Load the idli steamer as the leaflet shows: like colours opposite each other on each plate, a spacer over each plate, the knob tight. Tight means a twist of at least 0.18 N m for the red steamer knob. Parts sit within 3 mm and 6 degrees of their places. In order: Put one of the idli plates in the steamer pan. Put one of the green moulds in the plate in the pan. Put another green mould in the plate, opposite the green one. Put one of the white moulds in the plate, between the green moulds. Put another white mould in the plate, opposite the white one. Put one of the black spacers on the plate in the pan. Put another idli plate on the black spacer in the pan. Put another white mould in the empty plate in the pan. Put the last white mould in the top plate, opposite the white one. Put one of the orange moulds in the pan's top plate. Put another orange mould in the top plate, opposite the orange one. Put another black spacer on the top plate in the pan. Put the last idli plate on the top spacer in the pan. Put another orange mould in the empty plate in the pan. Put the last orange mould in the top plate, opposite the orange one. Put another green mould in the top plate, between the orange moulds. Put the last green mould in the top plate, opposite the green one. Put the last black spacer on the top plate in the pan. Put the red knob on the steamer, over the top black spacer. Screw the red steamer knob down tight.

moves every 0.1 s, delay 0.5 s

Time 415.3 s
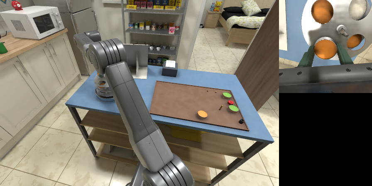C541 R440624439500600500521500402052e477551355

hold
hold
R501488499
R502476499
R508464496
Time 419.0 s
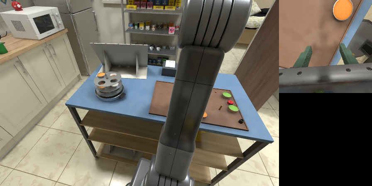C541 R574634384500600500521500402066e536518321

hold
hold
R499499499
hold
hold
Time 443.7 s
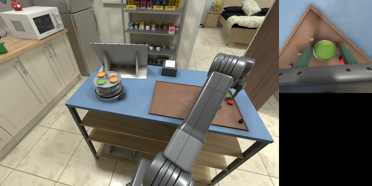C541 R650652416500600500553500415064e582566358

R479469502501501499500
R463467504500502500500
R452470506500503500500
R448476507500503500500
R447480507500503500500
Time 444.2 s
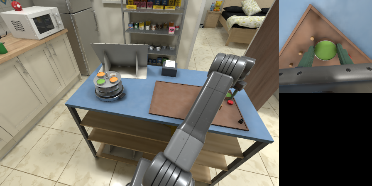C541 R650650416499600500553500415052e582565358

R446482507500503501500
R446485506500502501500
R446486506500502500500
R445487507500503500500
R445487507500503501500
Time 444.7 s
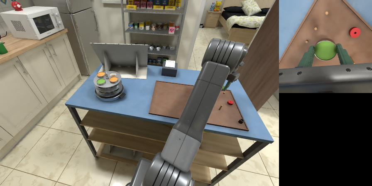C541 R631635418501600500549500413052e568549354

R445488507500503501500
R445489507500503500500
R444490507500503500500
R445491506
R445491506500502501500
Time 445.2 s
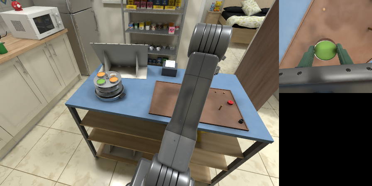C541 R599627423500600500544500410052e549536350

R445492506500503501500
R445492507500503500500
R445492507500503500500
R445493506500503501500
R445493506500503501500
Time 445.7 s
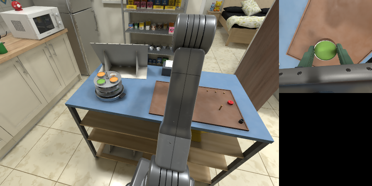C541 R569622427500600500540500408052e534531346

R445494506500503500500
R445495507500502500500
R445495507501502501500
R445495506500503501500
R445496506500503500500
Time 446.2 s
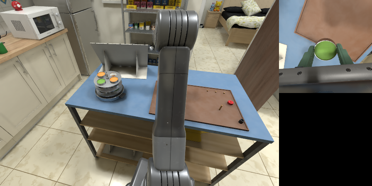C541 R542618431500600500535500406052e524529345

R445497507500503500500
R445498506
R446498506501502501500
R446499506501503501500
R445501506500503501500
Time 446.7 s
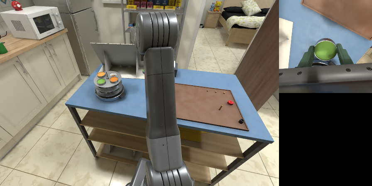C541 R512616435500600500530500405052e512531346

R446504507500503500500
R450507506500503500500
R462510504
R477511502501501501500
R490506500
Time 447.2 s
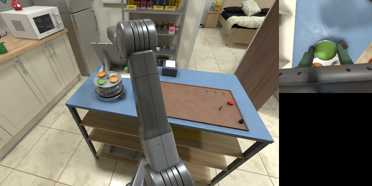C541 R482615440500600500525500403052e499536350

hold
hold
R501499499
R501500499
R502504499
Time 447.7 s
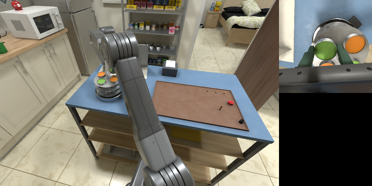C541 R459620443500600500521500402052e487546355

R502508498
R502510498
R501509499500500500511
R501506499
hold
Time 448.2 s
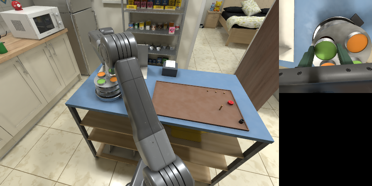C541 R459621443500600500521500402052e487546356

hold
hold
hold
hold
hold
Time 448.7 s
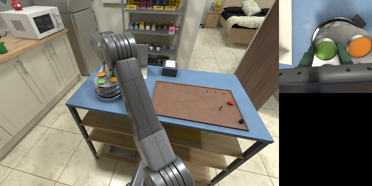C541 R459625443500600500521500402052e487547356

R502488498
R506478496500501501500
R521474490500501502500
R537478484499501503500
R547483480499501504500
R550490478499501504500
R551495477499501504500
R550498477499502504500
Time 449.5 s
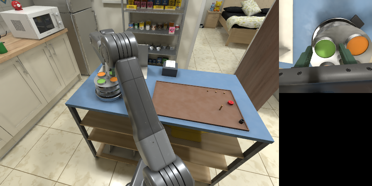C541 R460621442500600500520500402063e488545355

R550500478499502504500
R551501478499501503500
R551501478499501503500
R550502478499501504500
R550503477499501504500
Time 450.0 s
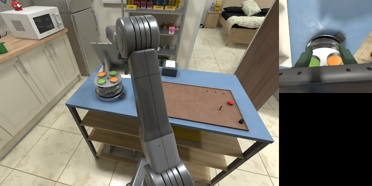C541 R484614433492600499519500402063e503531345

R551504477499502503470
R550504478500502503500
R550505478500501504500
R550506478499501504500
R550506478499501503500
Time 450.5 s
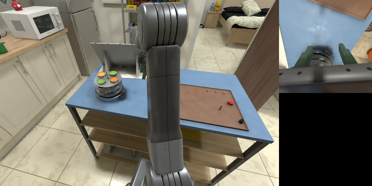C541 R511615421485599498516500401063e516524336

R549506478499501503500
R549506478499501503500
R550508478499502503500
R550508478499502504500
R549508478500501504500
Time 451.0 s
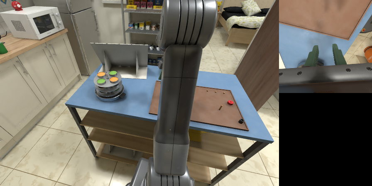C541 R538618410477597497513500401033e528521330

R549508478500501503500
R548508478499501503500
R549509479499501503500
R549509479500501503500
R548510478500502504500
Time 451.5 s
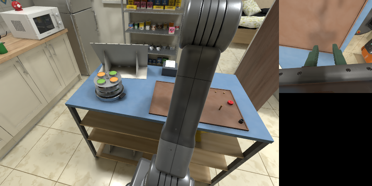C541 R567623397469595497510500401033e542522330

R548510478499502504500
R549510479499501503500
R548511479500501503500
R547512479500501503500
R547512479499501503500
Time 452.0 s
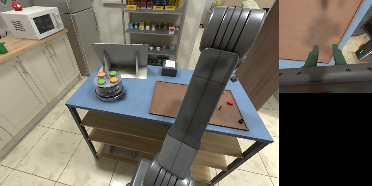C541 R591627387464593497509501400033e554526331

R547513479499501504500
R547514479500501504500
R544515480500501503500
R532514485500501502500
R520512491500501501500
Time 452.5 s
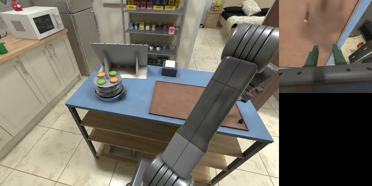C541 R617633375457590498506501400033e573536333

R509506495
R502502498500500500500
hold
hold
hold
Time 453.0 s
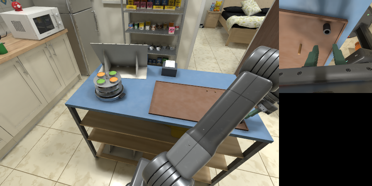C541 R642642365450587499504500400033e593552333

hold
R498499500
R497499501
hold
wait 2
R499504499
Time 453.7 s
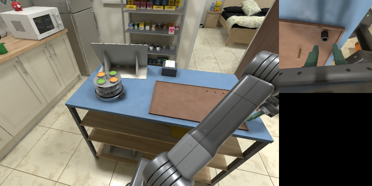C541 R643643364450587499504500400033e594553333

R499511498
R499515499
R499515499
R499513500
R499510499
R499505499
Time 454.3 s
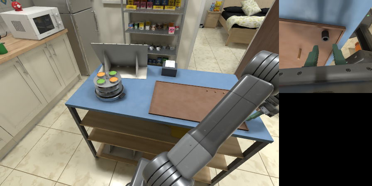C541 R643645364450587499504500400033e595554333

hold
hold
R499499500500500500467
hold
hold
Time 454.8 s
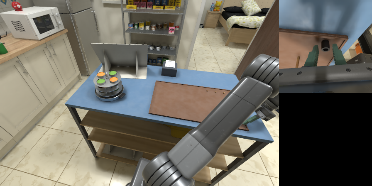C541 R643652364450586498504500400033e596556334

hold
hold
hold
R498494499
R498486500
R489481503
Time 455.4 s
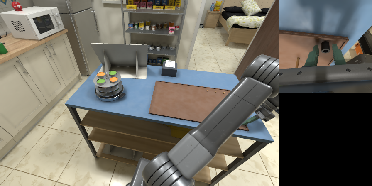C541 R643652364450586498504500400022e596557334

R474480508
R460480513500499500500
R452481516500498500500
R448483517
R448484517500499500500
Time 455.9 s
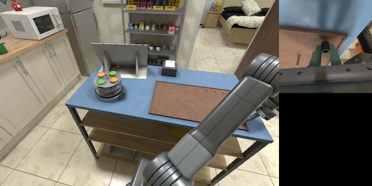C541 R643648364450587499503500400019e595555334

R448485516500499500500
R447486517500498500500
R447486517
R447486517
R448487517500499501500
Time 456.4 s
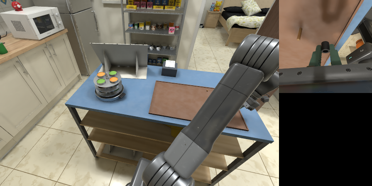C541 R620639372450587497505500400019e581542334

R448487517500498501500
R447487517
R447487517501499500500
R448488517
R448488517500499500500
